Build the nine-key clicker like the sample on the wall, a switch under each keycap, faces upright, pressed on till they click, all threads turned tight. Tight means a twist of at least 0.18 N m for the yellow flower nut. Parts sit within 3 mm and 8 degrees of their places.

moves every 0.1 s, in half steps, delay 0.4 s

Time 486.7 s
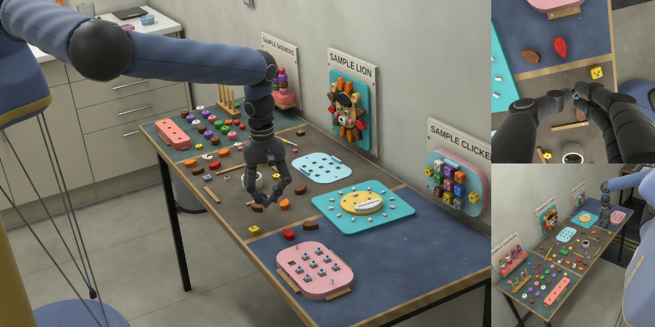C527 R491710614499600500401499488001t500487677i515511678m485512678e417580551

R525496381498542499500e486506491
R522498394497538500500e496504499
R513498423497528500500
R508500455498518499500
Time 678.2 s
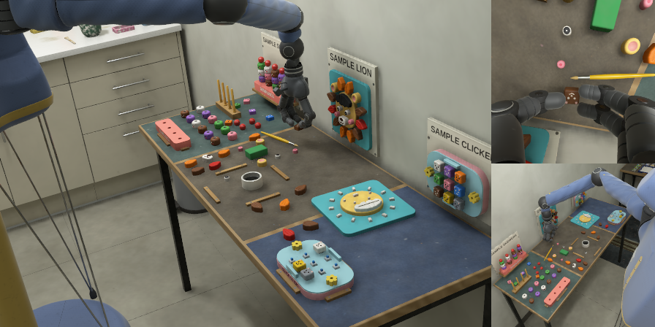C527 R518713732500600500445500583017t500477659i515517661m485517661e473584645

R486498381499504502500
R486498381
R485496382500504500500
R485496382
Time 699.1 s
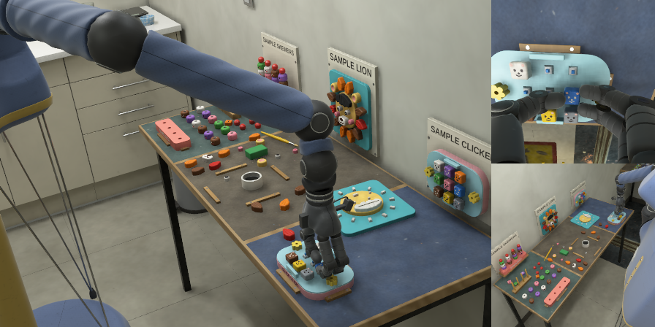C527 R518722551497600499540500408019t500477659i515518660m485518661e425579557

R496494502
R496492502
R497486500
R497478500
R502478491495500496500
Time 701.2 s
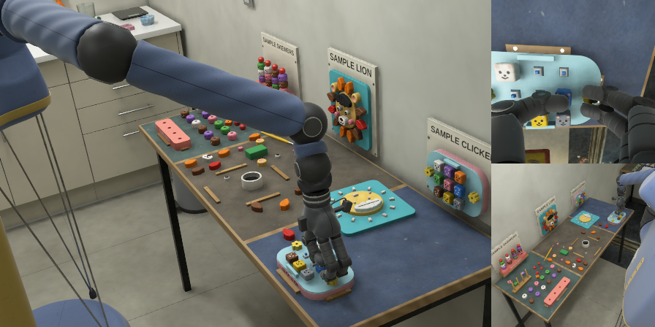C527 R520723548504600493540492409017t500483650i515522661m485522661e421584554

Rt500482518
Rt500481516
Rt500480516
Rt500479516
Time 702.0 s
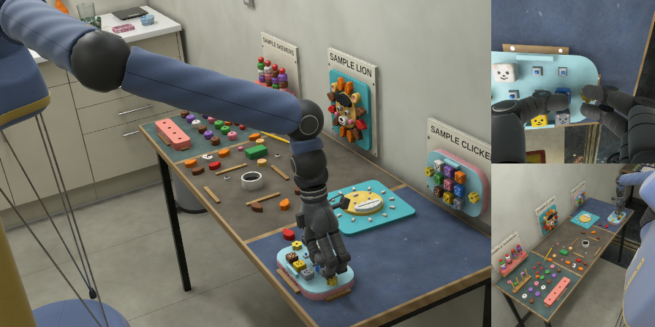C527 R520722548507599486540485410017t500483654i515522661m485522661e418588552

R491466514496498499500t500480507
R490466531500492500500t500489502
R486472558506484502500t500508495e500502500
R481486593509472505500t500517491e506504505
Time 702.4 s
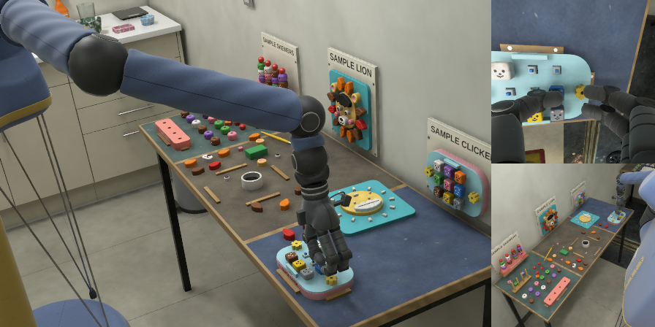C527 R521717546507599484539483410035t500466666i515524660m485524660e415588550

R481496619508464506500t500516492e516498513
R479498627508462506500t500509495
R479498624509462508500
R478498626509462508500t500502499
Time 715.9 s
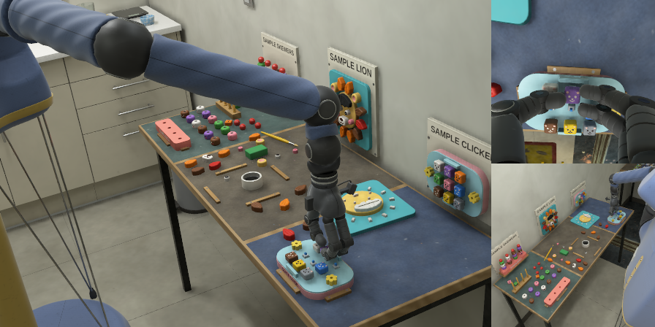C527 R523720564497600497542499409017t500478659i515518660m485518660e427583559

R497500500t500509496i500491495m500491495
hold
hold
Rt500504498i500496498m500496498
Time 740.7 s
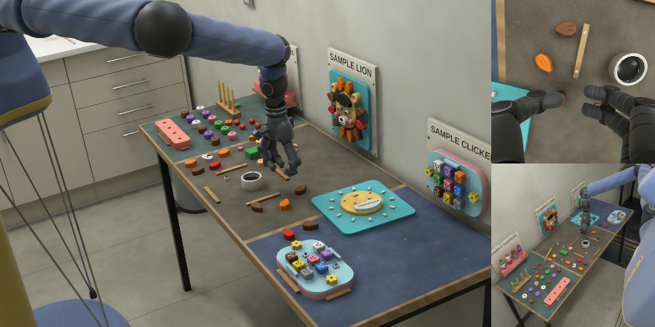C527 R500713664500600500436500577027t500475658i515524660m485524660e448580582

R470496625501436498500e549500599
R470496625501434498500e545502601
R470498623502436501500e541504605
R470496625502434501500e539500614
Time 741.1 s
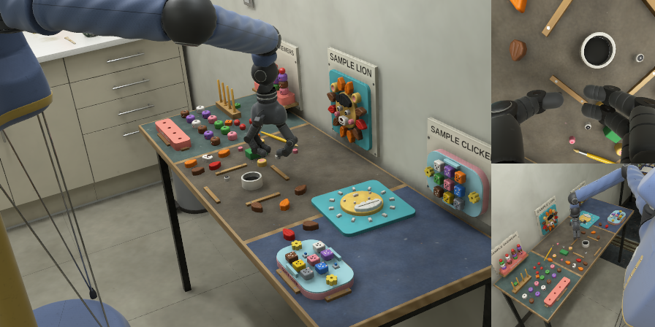C527 R494713692500600500407500536027t500475658i515524660m485524660e459581601

R472496627500434500500
R470496625501436498500
R472496624503436500500
R472496624500434500500e515498618
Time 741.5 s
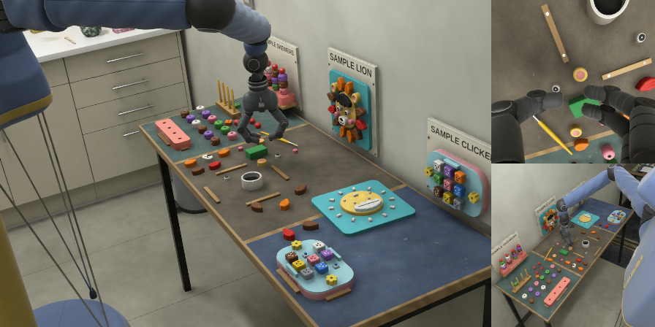C527 R489713716500600500400500493027t500475658i515524660m485524660e467581618

R470496625500434500500e512494631
R470498625501436498500e504496625
R470496625503436500500e498498620
R472492624503436500500
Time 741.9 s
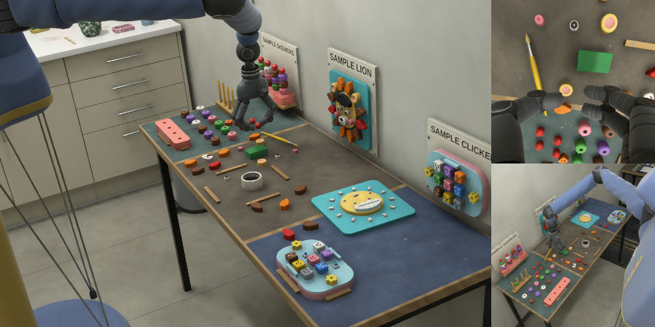C527 R483713745500600500416500445027t500475658i515524660m485524660e473580644

R472484624501434498500
R472464627501434498500
R472442627502436501500e475464616
R472432624502436501500e469452614
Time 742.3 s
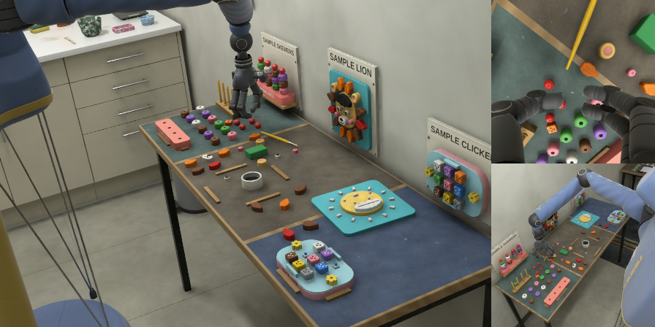C527 R476713776499600500459499409027t500475658i515524660m485524660e473578679

R472450624501436498500
R472480624500434500500
R471500615500438500500
R473504607503444500500
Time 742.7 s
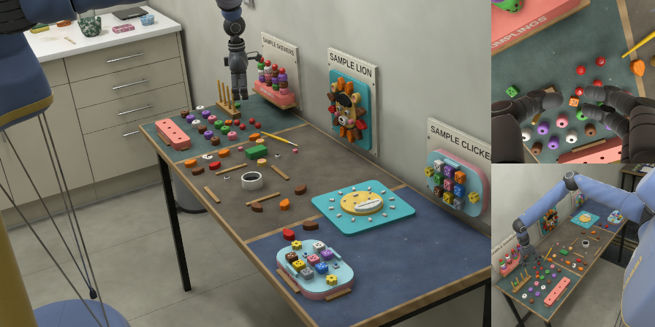C527 R470702804499600500508500400027t500475658i515524660m485524660e468570705

R481532577503460500500
R489558548500476500500
R496564520500488500500
R499552504
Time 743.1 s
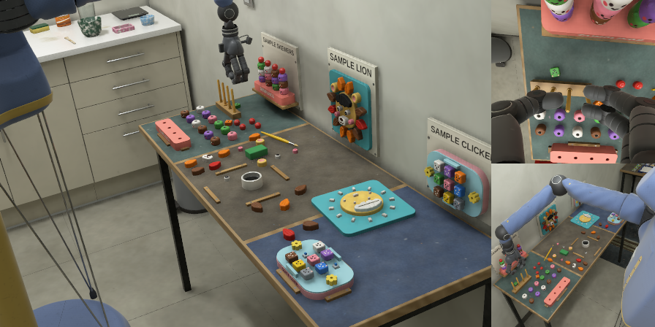C527 R464701830498600499553500415027t500475658i515524660m485524660e457568732

R498530496
hold
hold
hold
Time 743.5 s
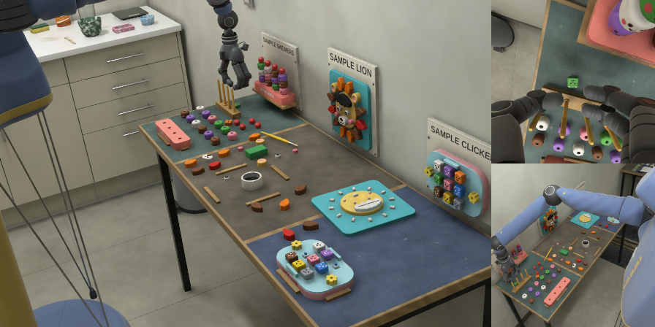C527 R463714837498600498563500422027t500475658i515524660m485524660e451576741

hold
hold
R500498497
R498498496
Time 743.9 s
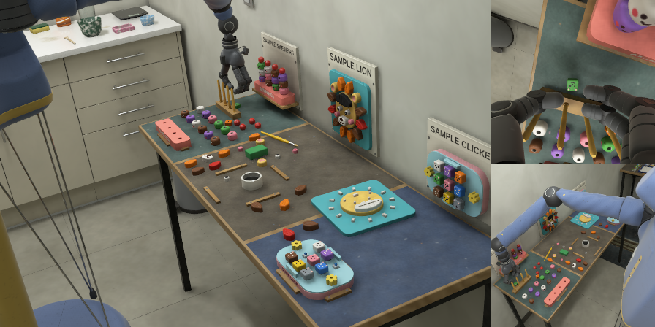C527 R463715837498600499562500422027t500475658i515524660m485524660e451577741

hold
hold
hold
R496518499500498500500
R494538501500496500500
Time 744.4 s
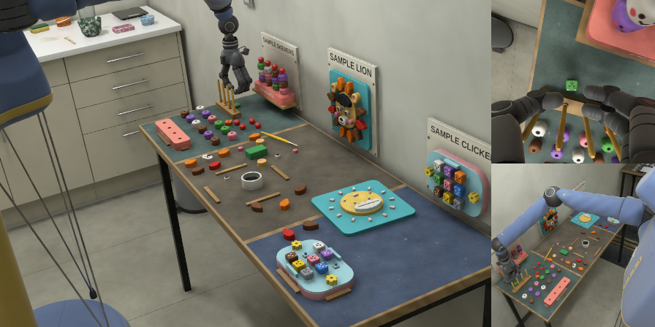C527 R463715836498600499562500422027t500475658i515524660m485524660e452577741

R494548501499498502500
R496544502499498502500
R496532499
R497518500
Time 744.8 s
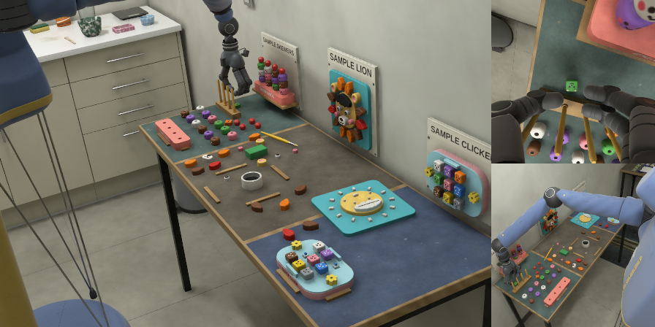C527 R463718836498600499563500422027t500475658i515524660m485524660e451578741

R498510499
R496506499
R497502500
hold
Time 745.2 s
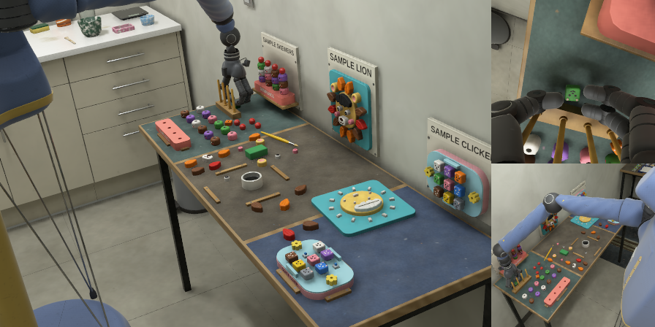C527 R463728836497600498564501423027t500475658i515524660m485524660e449586744

hold
hold
hold
hold
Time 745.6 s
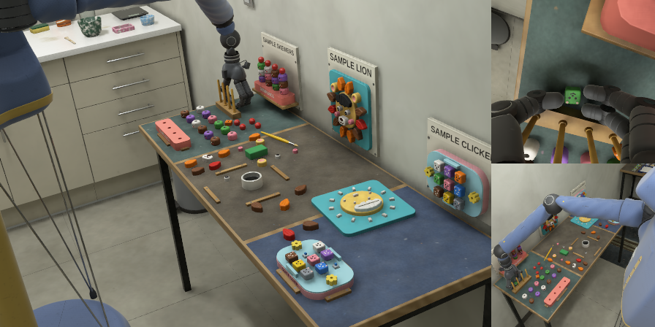C527 R463729836497600498564501423027t500475658i515524660m485524660e449587744

R496494499
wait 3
Rt500505500i500495500m500495500
hold
Ri500495500m500495500
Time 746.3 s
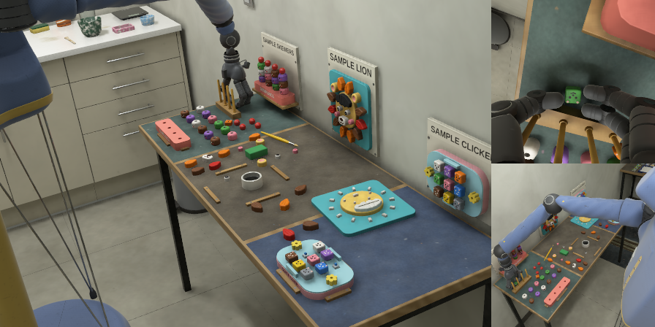C527 R462729836497600498564501423027t500475658i515524660m485524660e449586744

Rt500503500i500495500m500495500
Rt500498500i500495500m500499500
Rt500501498i500498498m500498498
Rt500505496i500496497m500496497
Rt500509495i500495496m500494497
R497492500
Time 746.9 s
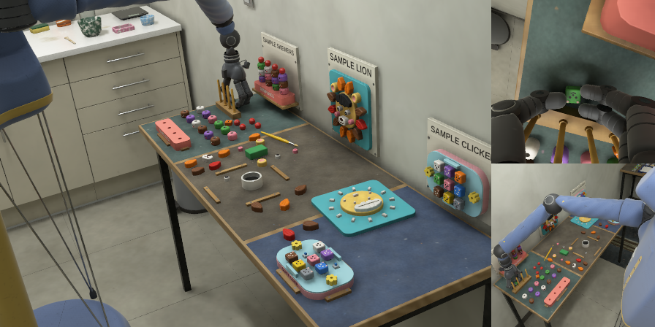C527 R462729836497600498564501423017t500479659i515519660m485519661e449586744

R497486500t500510496i500493497m500492497
R498472499
R498458499
R497450500
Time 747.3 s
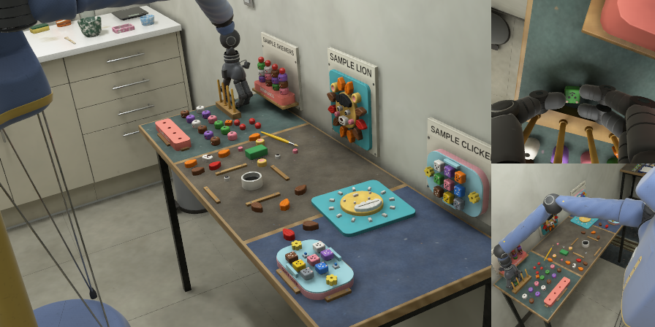C527 R462729836497600498564501423017t500478658i515518660m485518660e449586744

R497452500
R498462499500500500500
R496482499
R497494500
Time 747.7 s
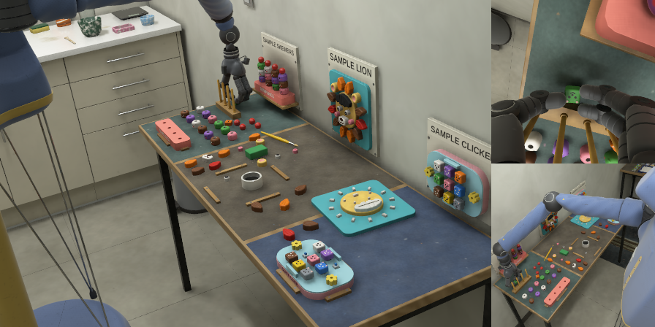C527 R463723836497600498564501423017t500479659i515518660m485518660e450583743

hold
hold
R497458500
R498418496
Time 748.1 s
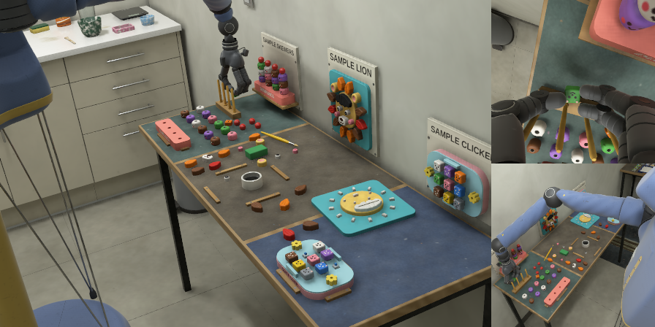C527 R462716836497600499564501423017t500479659i515518660m485518660e451578741

R500400482500506500500
R503410458500516500500e524446455
R511440424501528498500
R517474390498540499500
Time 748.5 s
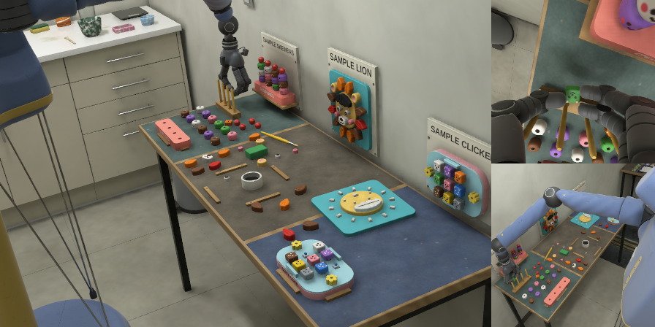C527 R463713837497600498564501423017t500479659i515518660m485518660e452576741

R520494374499544502500
R520502374500546500500
R518520376498546499500
R517540377498546499500e529528397
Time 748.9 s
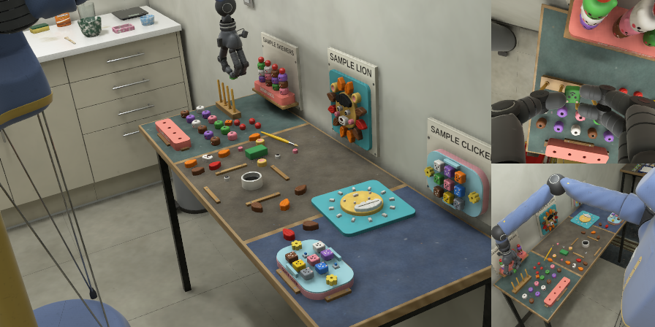C527 R464695827499600500554501416017t500479659i515518660m485518660e459563727

R516560376498546499500
R517568375497544500500
R518556376499544502500
R520536377500546500500
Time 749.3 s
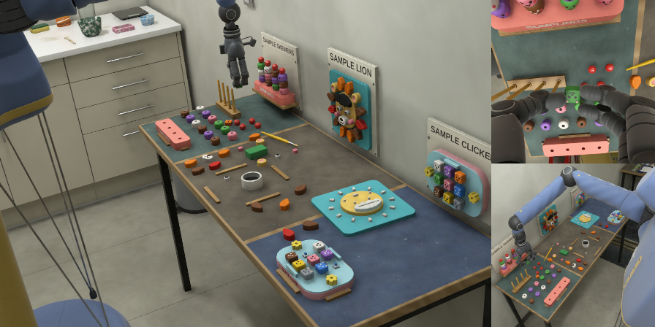C527 R470698797500600501519501402017t500479659i515518660m485518660e471566695

R518514376498546499500
R517502377498544499500e500508386
R519496379500544500500e495502383
R519496379500544500500e488504382
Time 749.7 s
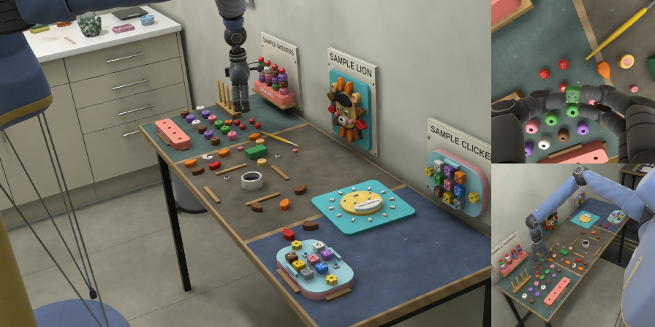C527 R474710773500600500488500401017t500479659i515518660m485518660e474573676

R518498376499544502500e484508384
R520498377499546502500e477508386
R520498377498546499500e473506390
R519496379498544499500
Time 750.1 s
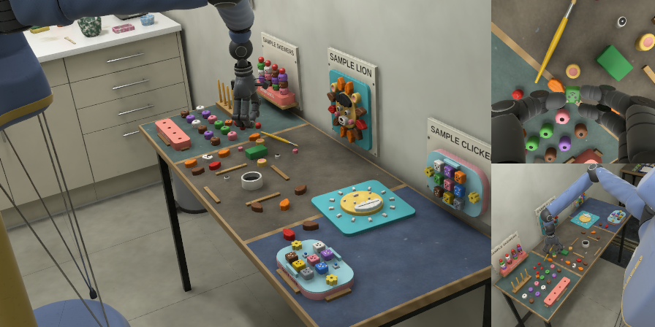C527 R479712745500600501455501411017t500479659i515518660m485518660e474575649

R517496377499544502500
R519496379499544502500
R520498377498546499500
R520498377498546499500
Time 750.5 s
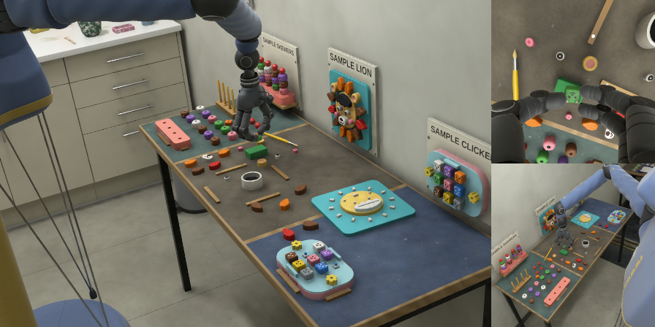C527 R484713714501600500424501435017t500479659i515518660m485518660e466576616

R520496377500544500500
R519496379500544500500
R518496376498546499500
R519496379498544499500
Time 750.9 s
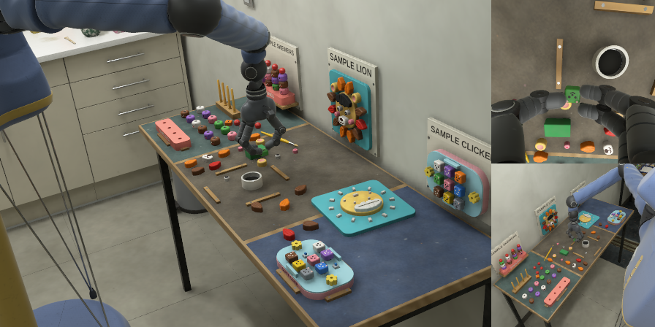C527 R489713690500600500408500461017t500479659i515518660m485518660e458578598

R520496380497544500500
R519496379499546502500
R520494380500544500500
R519494379498544499500t500510494m500493497
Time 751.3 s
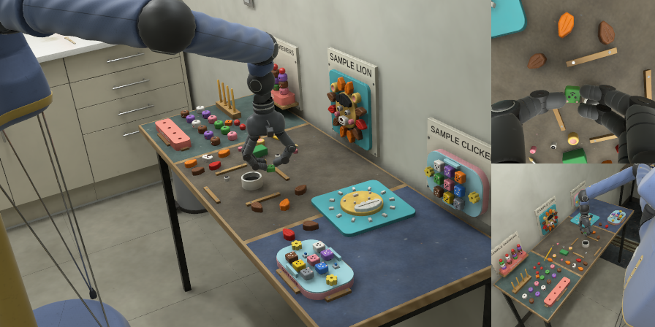C527 R494712659500600500400500499017t500479659i515518660m485518660e441580573

R519494379498544499500
R519494379500544497500e447516457
R520494377500546497500e450522460
R521494370500548497500e452518464
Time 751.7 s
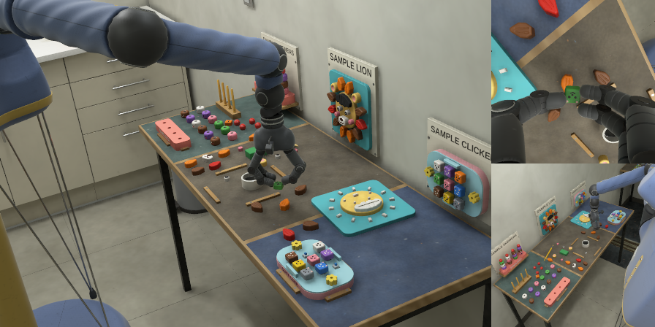C527 R499712632499600500405499533017t500479659i515518660m485518660e429579560

R518494370500546497500e461510471
R519494379500544497500e472506480
R519494384500542497500e479508485
R518492396500540497500
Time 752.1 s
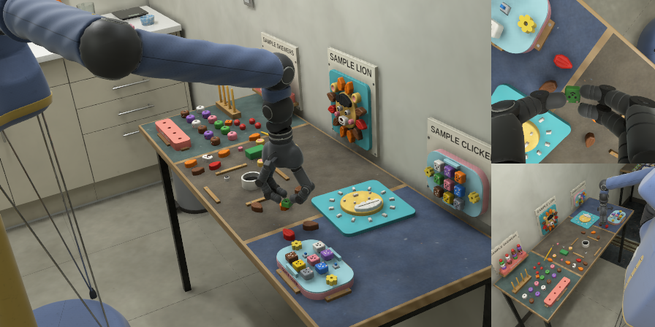C527 R503712609500600501419500559017t500479659i515518660m485518660e420582553

R511494424500530497500
R505496453498516496500
R502496481497508497500
R498496496498502499500
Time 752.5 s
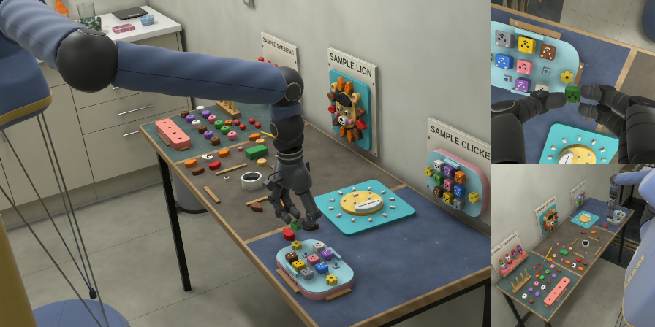C527 R508711578502600502447499585017t500479659i515518660m485518660e410584546

hold
hold
R497496503
hold
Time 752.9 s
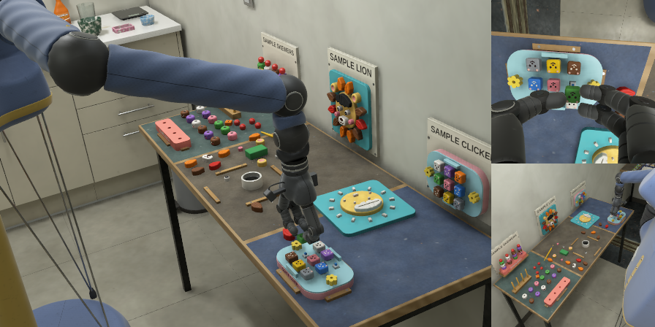C527 R510711569503600501458500591017t500479659i515518660m485518660e408584545

R497496503
R499496504
hold
hold
